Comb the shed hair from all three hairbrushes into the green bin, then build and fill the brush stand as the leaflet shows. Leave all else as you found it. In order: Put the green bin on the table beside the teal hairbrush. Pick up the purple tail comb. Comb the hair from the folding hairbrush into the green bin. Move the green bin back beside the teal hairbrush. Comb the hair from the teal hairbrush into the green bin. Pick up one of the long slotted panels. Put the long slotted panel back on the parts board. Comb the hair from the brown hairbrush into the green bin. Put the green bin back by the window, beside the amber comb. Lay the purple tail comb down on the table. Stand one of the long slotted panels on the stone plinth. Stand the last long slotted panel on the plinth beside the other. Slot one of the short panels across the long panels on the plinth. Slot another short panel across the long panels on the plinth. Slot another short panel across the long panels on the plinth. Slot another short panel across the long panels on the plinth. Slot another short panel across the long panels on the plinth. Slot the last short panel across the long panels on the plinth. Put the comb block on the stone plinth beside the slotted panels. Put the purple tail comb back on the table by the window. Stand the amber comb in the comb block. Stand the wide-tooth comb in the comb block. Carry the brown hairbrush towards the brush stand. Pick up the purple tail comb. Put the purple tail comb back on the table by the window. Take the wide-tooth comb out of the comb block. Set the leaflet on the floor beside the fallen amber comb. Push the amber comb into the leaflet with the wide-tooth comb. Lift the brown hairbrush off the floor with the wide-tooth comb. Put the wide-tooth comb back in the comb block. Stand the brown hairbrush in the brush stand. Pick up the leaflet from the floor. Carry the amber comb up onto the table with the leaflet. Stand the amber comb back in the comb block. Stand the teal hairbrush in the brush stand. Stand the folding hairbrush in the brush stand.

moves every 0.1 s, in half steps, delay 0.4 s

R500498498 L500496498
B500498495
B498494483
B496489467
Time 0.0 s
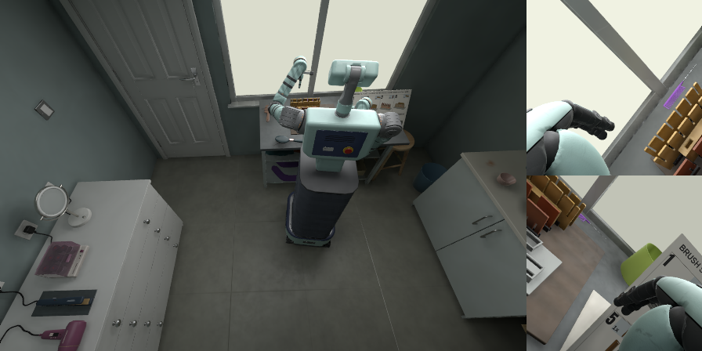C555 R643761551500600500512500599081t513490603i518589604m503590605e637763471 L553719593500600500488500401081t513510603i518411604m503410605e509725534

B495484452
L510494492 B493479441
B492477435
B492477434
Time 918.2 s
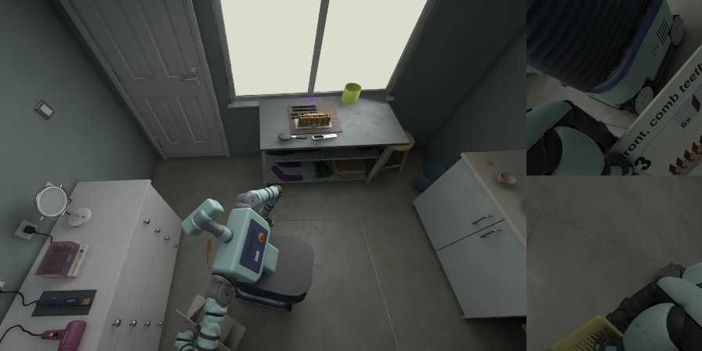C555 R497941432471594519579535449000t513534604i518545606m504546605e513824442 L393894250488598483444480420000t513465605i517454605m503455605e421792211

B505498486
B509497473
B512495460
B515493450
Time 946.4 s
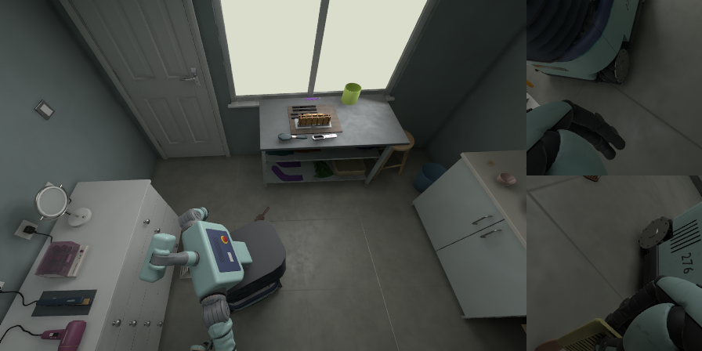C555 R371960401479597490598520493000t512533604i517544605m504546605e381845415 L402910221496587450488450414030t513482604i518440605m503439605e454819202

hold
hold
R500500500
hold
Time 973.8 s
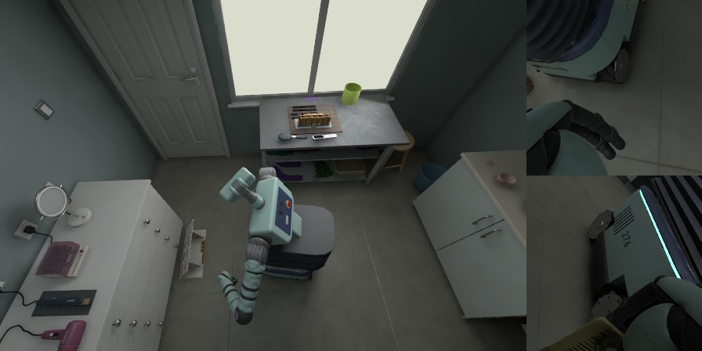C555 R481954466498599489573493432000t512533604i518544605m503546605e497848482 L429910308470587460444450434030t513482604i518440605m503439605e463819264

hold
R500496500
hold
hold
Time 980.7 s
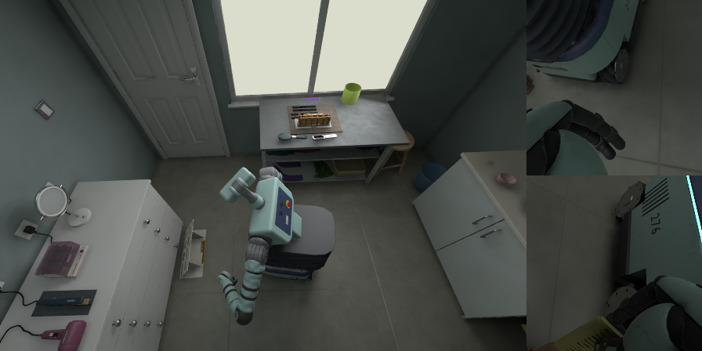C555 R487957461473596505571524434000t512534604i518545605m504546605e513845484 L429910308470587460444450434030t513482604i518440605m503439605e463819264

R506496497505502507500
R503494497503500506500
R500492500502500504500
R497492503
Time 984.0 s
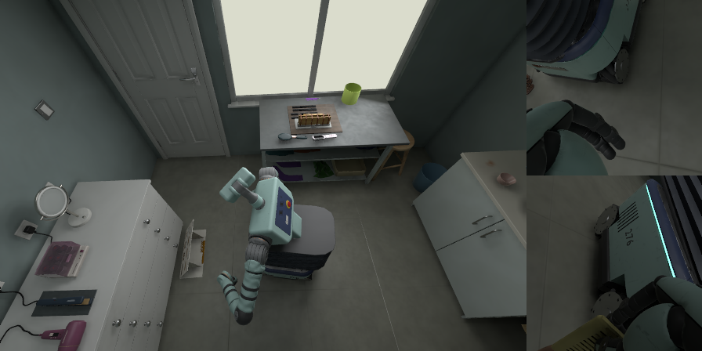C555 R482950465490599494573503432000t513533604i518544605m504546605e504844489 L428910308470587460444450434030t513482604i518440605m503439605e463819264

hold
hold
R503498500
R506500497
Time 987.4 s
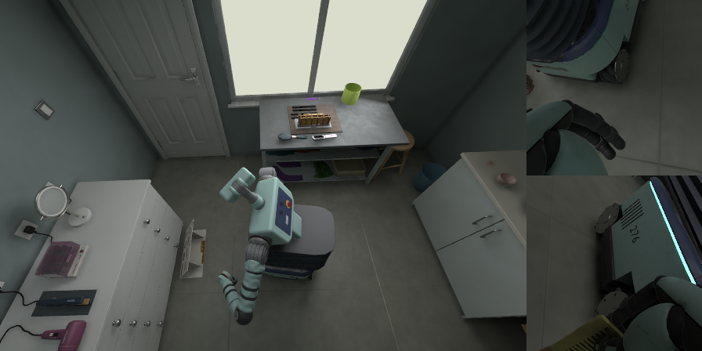C555 R483957465493599492573499432000t513533604i518544605m504546605e499848482 L429910308470587460444450434030t513482604i518440605m503439605e463819264

R504498498503500503500
R507498495506500505500
R510498492506500508500
R512498492505500510500
R512498492505500510500
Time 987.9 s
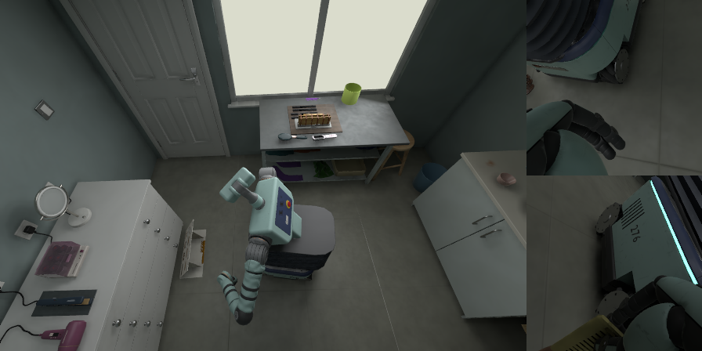C555 R483957465493599492573499432000t513533604i518544605m504546605e498848481 L429910308470587460444450434030t513482604i518440605m503439605e463819264

R512500492508500510500
R512500492508500510500
R511498494506500511500
R510498492506500511500
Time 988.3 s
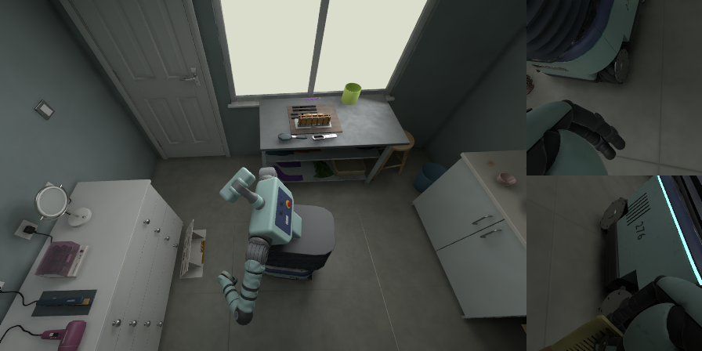C555 R484957463488599496573506432000t513533604i518544605m504546605e503847483 L429910308470587460444450434030t513482604i518440605m503439605e463819264

R510500492508500510500
R508500494506500508500
R508500494505500510500
R508500494506500511500
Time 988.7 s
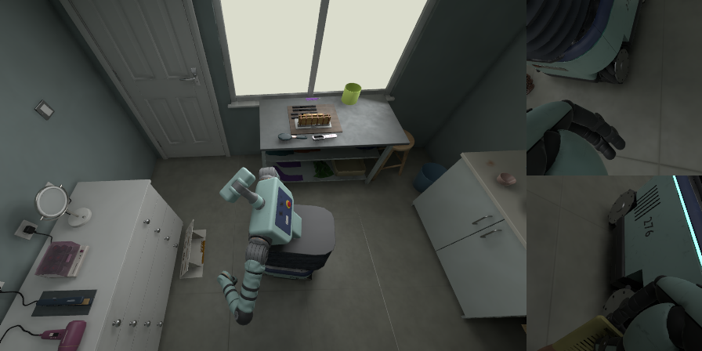C555 R486958462481598501572515433000t513533604i518544605m504546605e508846483 L429910308470587460444450434030t513482604i518440605m503439605e463819264

R510500492508500510500
R511500494508500510500
R510500495506500511500
R507498495505500510500
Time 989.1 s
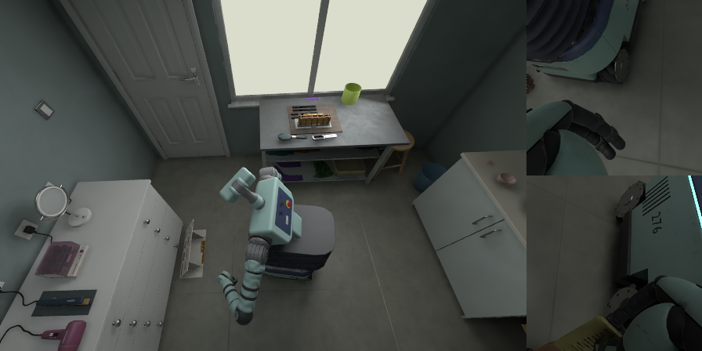C555 R488958461474596506571523434000t513533604i518544605m504546605e512846483 L428910308470587460444450434030t513482604i518440605m503439605e463819264

R505498494505500507500
hold
hold
hold
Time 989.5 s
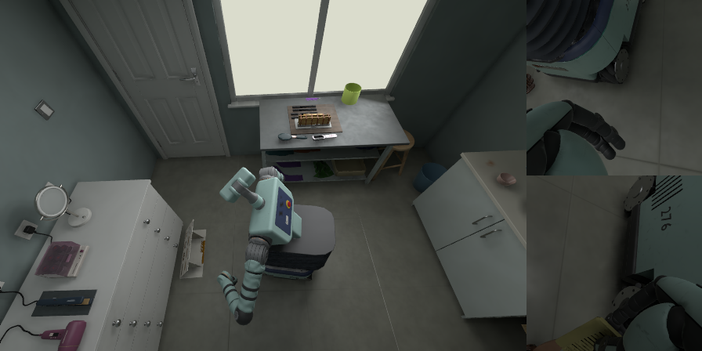C555 R490959460467594511569532435000t513533605i518544605m504546605e516845482 L429910308470587460444450434030t513482604i518440605m503439605e463819264

R500496500
R500494500
R501494501
R501492501
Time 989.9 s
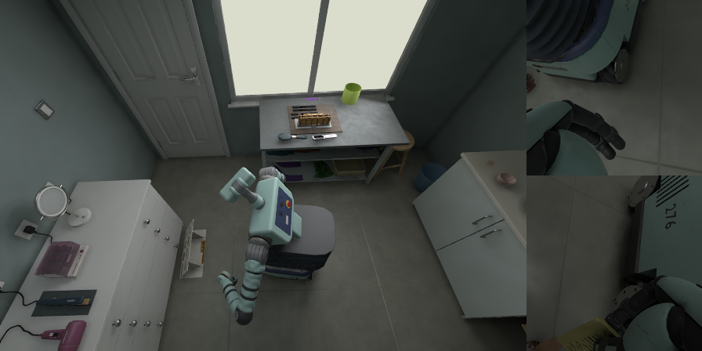C555 R490959459464592513568535436000t513533605i518544605m504545605e518845481 L428910308470587460444450434030t513482604i518440605m503439605e463819264

R500492500t501510496m500498499
R500492500
R500490500
R499490501
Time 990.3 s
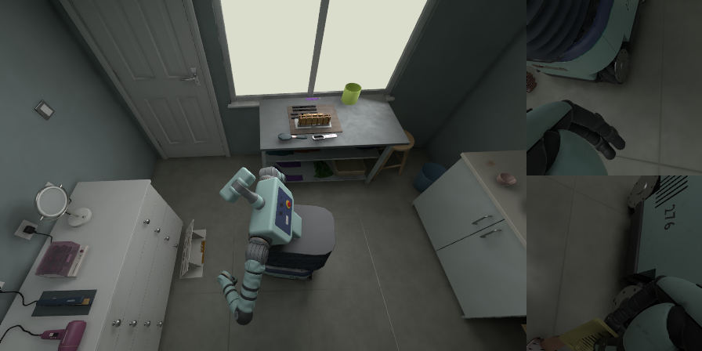C555 R490958459464592513568535436000t513533605i518544605m504545605e518845482 L428910308470587460444450434030t513482604i518440605m503439605e463819264

R497490503
R497488503
R499488501
R499490501
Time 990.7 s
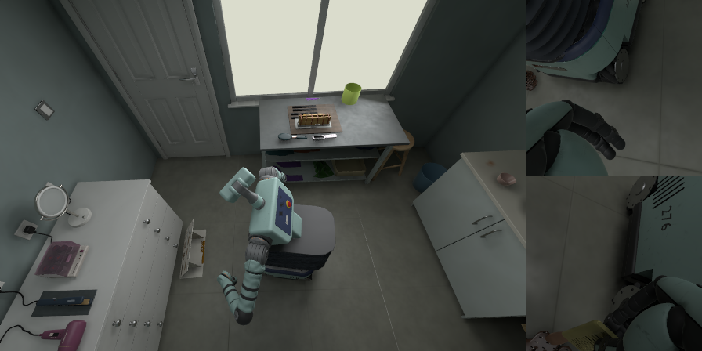C555 R490957459464592513568535436000t512533604i518544605m504546605e519844482 L428910308470587460444450434030t513482604i518440605m503439605e463819264

R496492502
R499492501
hold
R500496500
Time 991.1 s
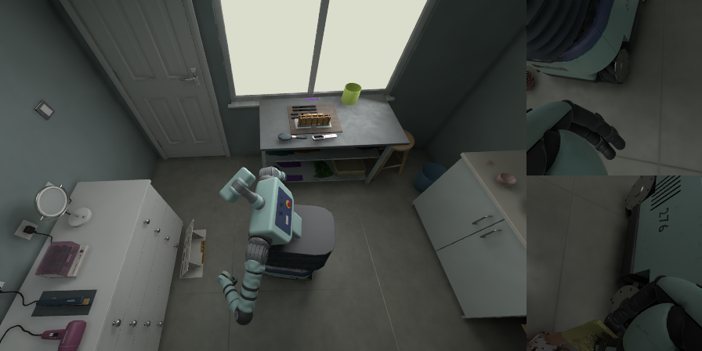C555 R490955460464592513568535436000t512533604i518544605m504546605e520843484 L429910308470587460444450434030t513482604i518440605m503439605e463819264

hold
hold
hold
hold
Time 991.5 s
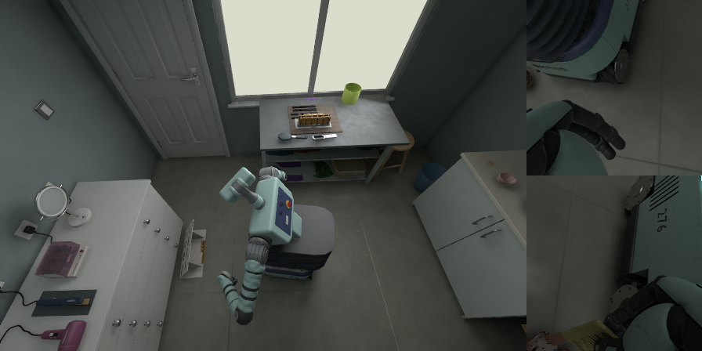C555 R489954460464592513568535436000t512533604i518544605m504546605e520842484 L429910308470587460444450434030t513482604i518440605m503439605e463819264

hold
hold
R500494500
R500492500
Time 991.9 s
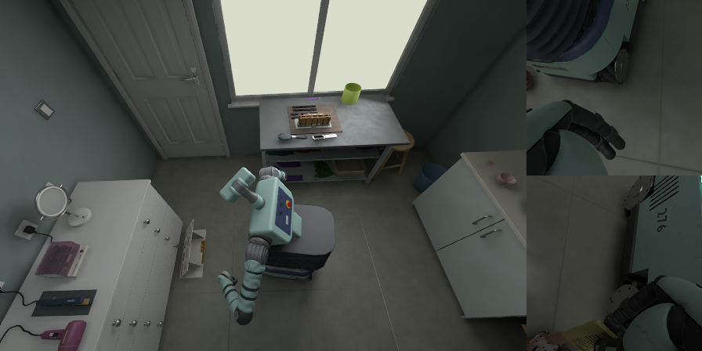C555 R489954460464592513568535436000t512533604i518544605m504546605e520842484 L428910308470587460444450434030t513482604i518440605m503439605e463819264

R500492503
R500490503
R500488503
R500490500
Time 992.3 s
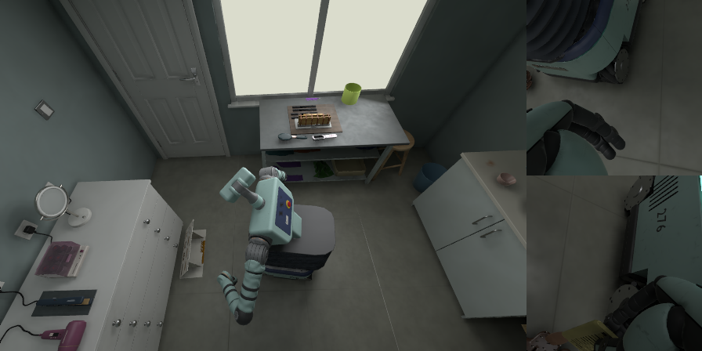C555 R489953460464592513568535436000t512533604i518544605m504546605e520842485 L429910308470587460444450434030t513482604i518440605m503439605e463819264

R500490500
R500488503
R500488503
R499490501
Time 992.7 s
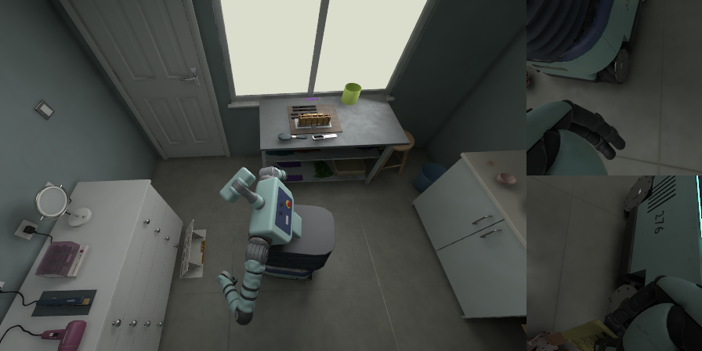C555 R489952460464592513568535436000t512533604i518544605m504546605e521841486 L429910308470587460444450434030t513482604i518440605m503439605e463819264

R499490501
R499488501
R499488501m500499500
R500490503
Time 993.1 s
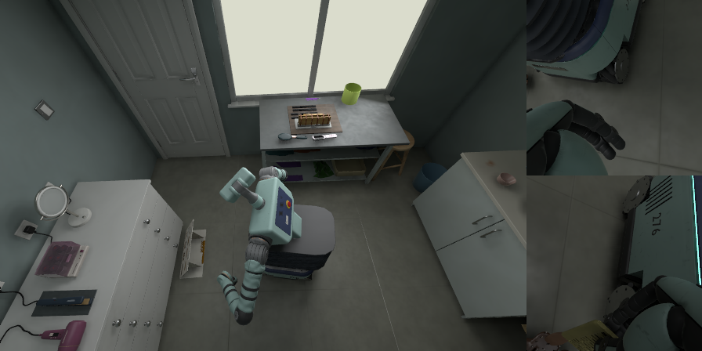C555 R489950461464592513568535436000t512533604i518544605m504546605e521840487 L429910308470587460444450434030t513482604i518440605m503439605e463819264

R500490503
R499490501
R500490500
R501492501
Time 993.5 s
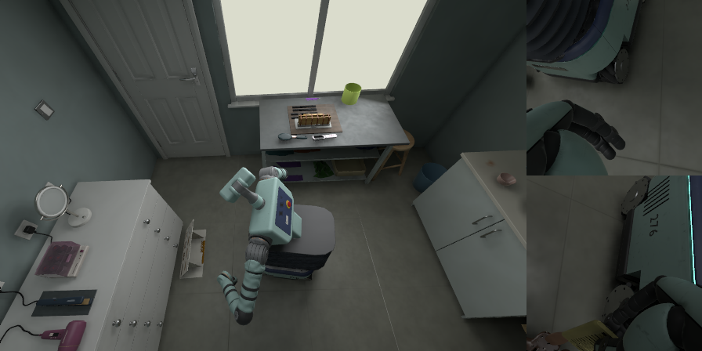C555 R488948461464592513568535436000t512533604i518544605m504546605e522839488 L429910308470587460444450434030t513482604i518440605m503439605e463819264

hold
R500496500
hold
hold
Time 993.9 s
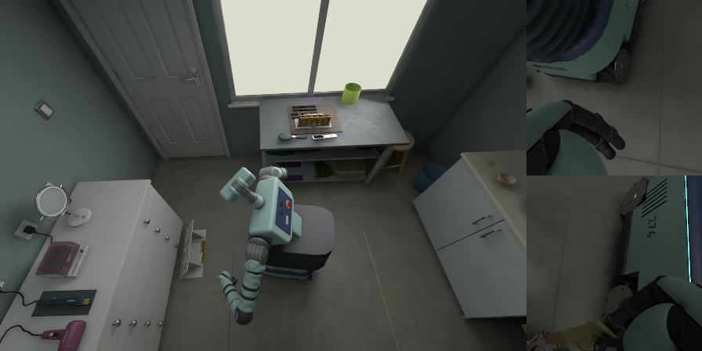C555 R488946461464592513568535436000t512533604i518544605m504546605e523838489 L428910308470587460444450434030t513482604i518440605m503439605e463819264

hold
hold
hold
hold
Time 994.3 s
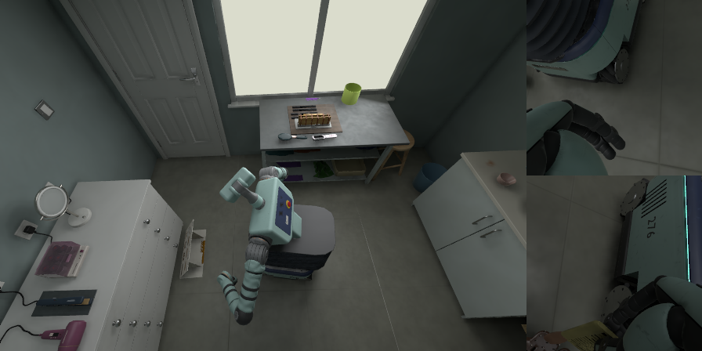C555 R488946462464592513568535436000t512533604i518544605m504546605e523838489 L429910308470587460444450434030t513482604i518440605m503439605e463819264

hold
hold
hold
hold
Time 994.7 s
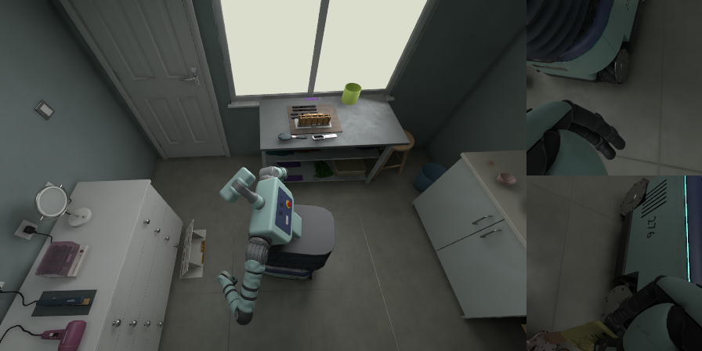C555 R488946462464592513568535436000t512533604i518544605m504546605e523838489 L429910308470587460444450434030t513482604i518440605m503439605e463819264

hold
hold
L501498501
L504504514506506500500
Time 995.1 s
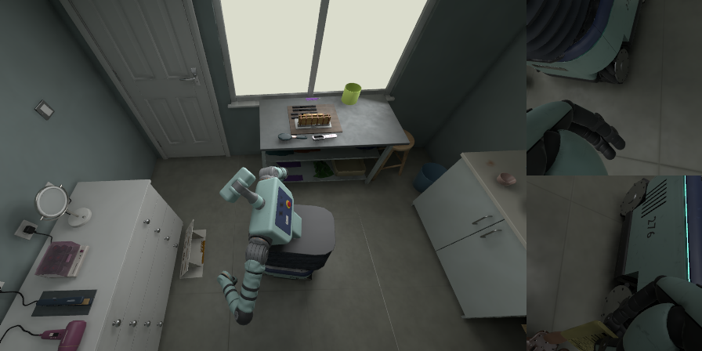C555 R488946462464592513568535436000t512533604i518544605m504546605e523838489 L429910308470587460444450434030t513482604i518440605m503439605e463819264

L509514541518516498500e492514512
L514526569531524498500e487522518
L519534598543532501500e482530526
L524536623551540506500e476538535
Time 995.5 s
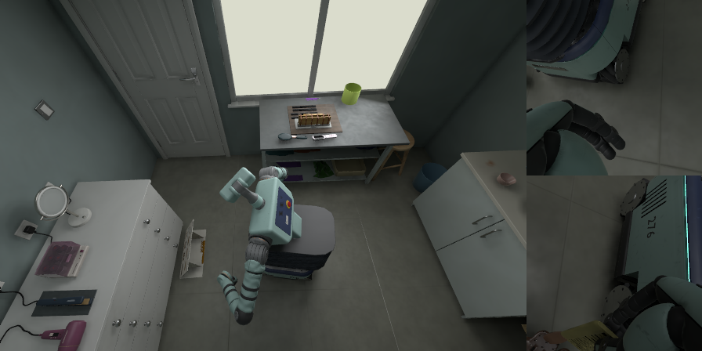C555 R488946462464592513568535436000t512533604i518544605m504546605e523838489 L429910308470587461444451434030t513482604i518440605m503439605e463820264

L523530645560542514500e471542544
L521524656565542523500e464544551
L515516656564538533500e459542560
L506512648556530545500e456540570
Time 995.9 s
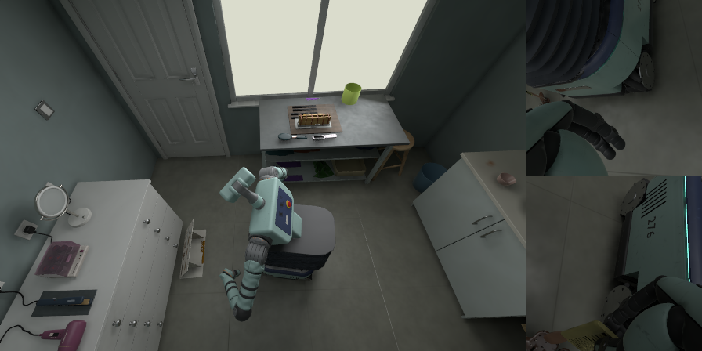C555 R488946462464592513568535436000t512533604i518544605m504546605e523838489 L432918327465593491430468437030t513482604i518440605m503439605e460824268

L493510631544524556500e452536578
L480512606528520568500e449530581
L469516577510518576500e449522583
L456518549492516584500e452514583
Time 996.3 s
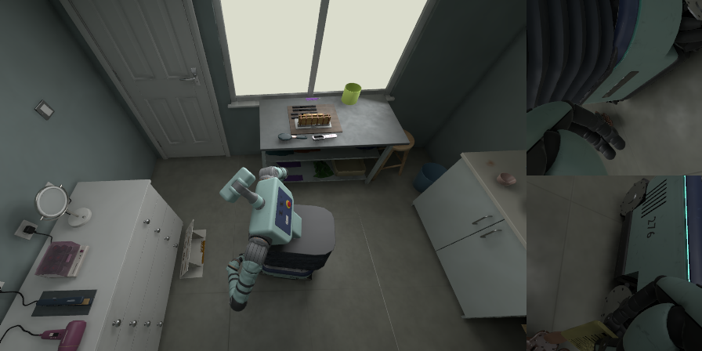C555 R488946462464592513568535436000t512533604i518544605m504546605e523838489 L435923362453577544417479448030t513482604i518440605m503439605e453833279

L445518526478516588500e455508583
L437514508465518590500e457500580
L433504496456518587500e463496574
L433494491455518580500e468492565
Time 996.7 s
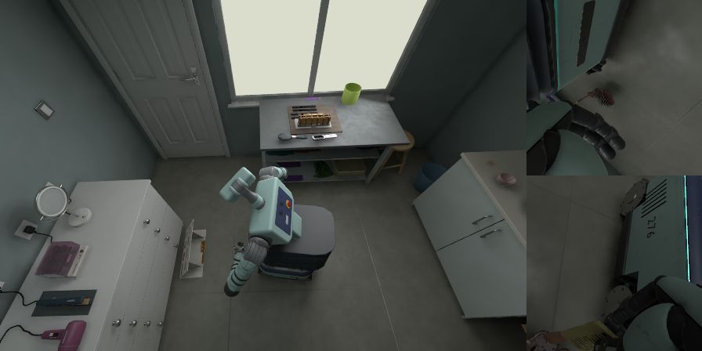C555 R488946462464592513568535436000t512533604i518544605m504546605e523838489 L429925384432537563429446455030t513482604i518440605m503439605e442840296

L437486489456516570500e473490557
L446482491462512557500e480492546
Rt502510497i500493498m500497499 L461484495470508543500e488494535
L476488497482504526500e494498522
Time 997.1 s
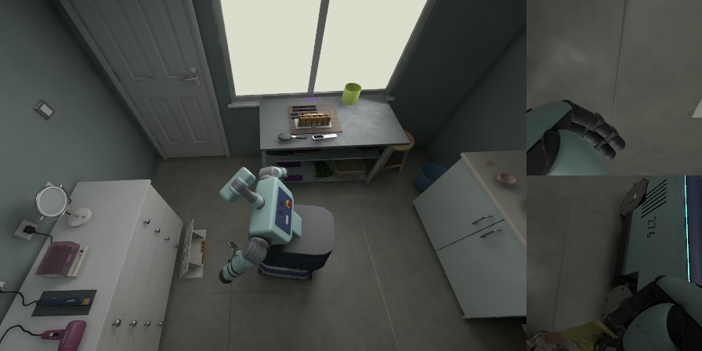C555 R488946462464592513568535436000t512533604i518544605m504546605e523838489 L415927385427506568476405483030t513482604i518440605m503439605e433840313

L489492498492500512500
hold
L500496500500500500500
hold
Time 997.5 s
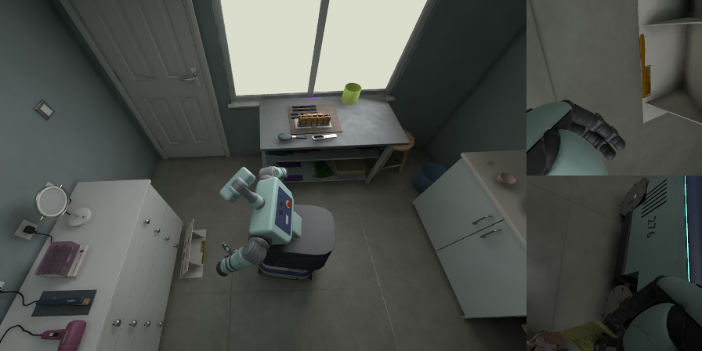C555 R488946462464592513568535436000t513533604i518544606m504546605e523838489 L405924384433497574514401509030t513482604i518440605m503439605e428838323

hold
hold
hold
hold
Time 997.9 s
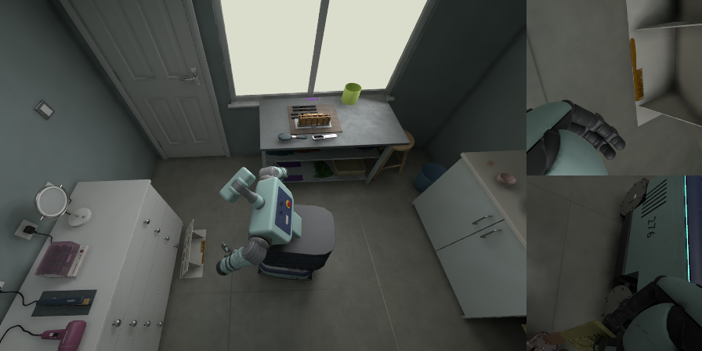C555 R488946462464592513568535436000t513533605i519544606m504546605e523838489 L404924384433497574516402511030t513482604i518440605m503439605e428838324

hold
Rt502511496i499494497m500498499
hold
hold
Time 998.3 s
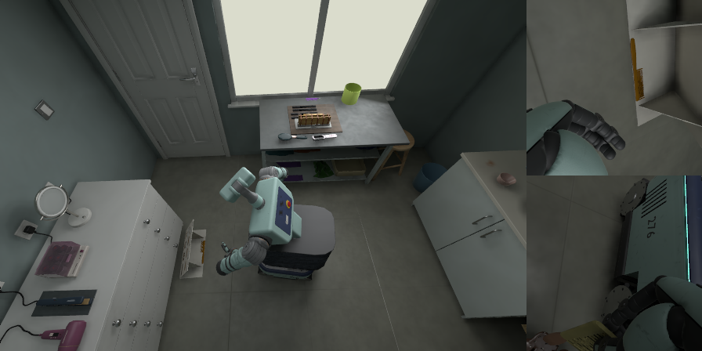C555 R488946462464592513568535436000t513533605i519544606m504546605e523838489 L404924384433497574516402511030t513482604i518440605m503439605e428838324

hold
hold
hold
hold
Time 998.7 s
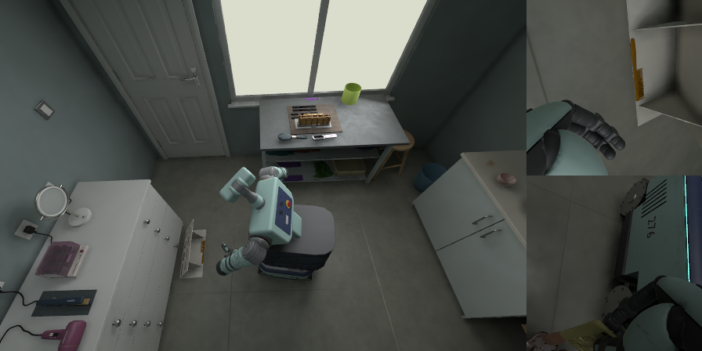C555 R488946462464592513568535436000t513533605i519544605m504546605e523838489 L404924384433497574516402511030t513482604i518440605m503439605e428838323

R499494499
R496492499
R493488499
R489484498
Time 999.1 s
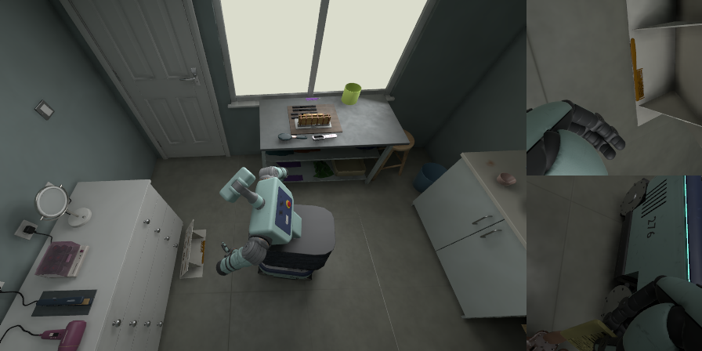C555 R488946462464592513568535436000t513533604i519544605m504546605e523838489 L404924384433497574516402511030t513482604i518440605m503439605e428838323

R486482498
R482478500501502501500
R477474498
R473470494
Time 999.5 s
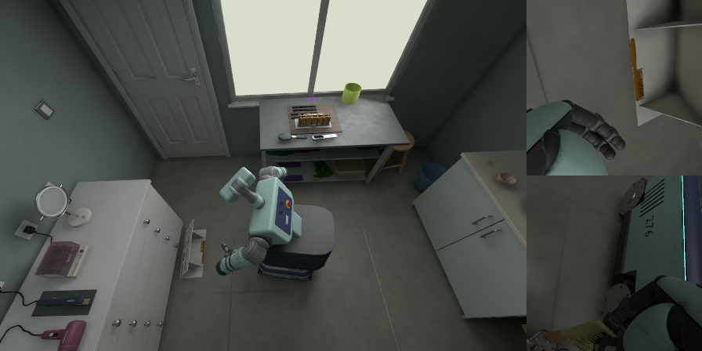C555 R487945461464592513568535436000t513533604i519544605m504546605e523837490 L404924384433497574516402511030t513482604i518440605m503439605e428838323

R466466490500502500500
R460462488
R455460487500502500500
R452460484
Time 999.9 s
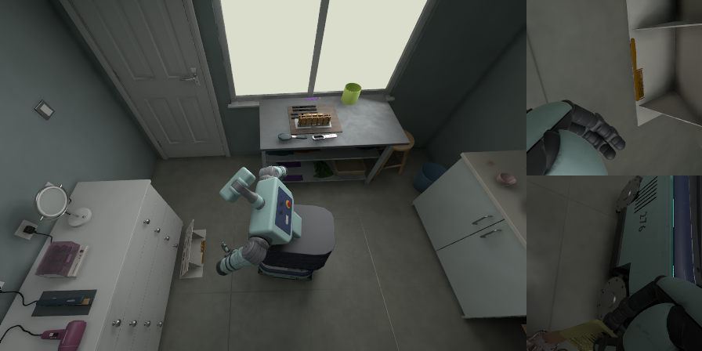C555 R482940461464592514567536435000t513533604i519544605m504546605e522836492 L404924384433497574516402511030t513482604i518440605m503439605e428838323

R448460480500502500500
R444458479500502500500
R444456476500502500500e466514496
R441456473500504500500
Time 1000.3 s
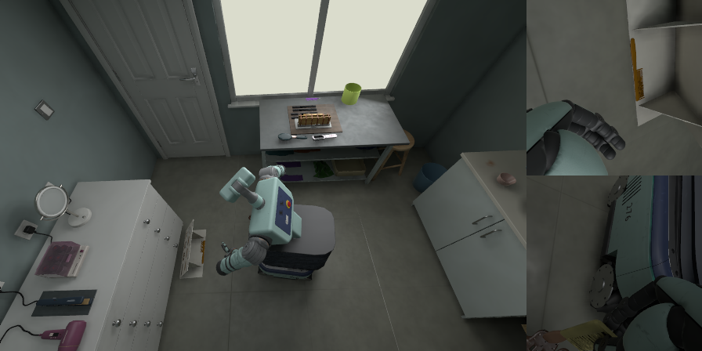C555 R473932458464592514566536434000t513533604i519545605m504546605e519836494 L404924384433497574516402511030t513482604i518440605m503439605e428838323

R438456471
R438456471500502500500
R439456469500502500500
R443458468501502501500
